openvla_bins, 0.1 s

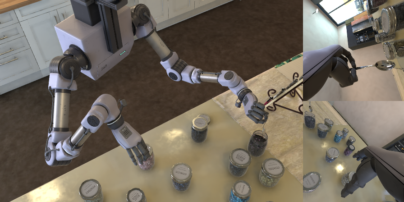R -65 185 1229, 7 66 74, 77 44 -46, 96, tips 15 -12 123, 26 105 124, 5 106 125, -16 106 122, -40 102 103. L 493 81 1339, 79 53 -32, 54 -36 76, 0, tips 15 -37 109, 21 -52 110, 5 -44 67, -12 -42 59, -28 -39 54. Base. Camera 1335, -6 -66 -75

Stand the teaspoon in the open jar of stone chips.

128 128 128 128 128 128 255 128 128 128 128 128 128 128 128 128 128 128 128 128 128 128 129 132 133 127 128 128 0 128 128 128 128 128 128 128 128 128 128 128 128 128 128 128 128 128 128
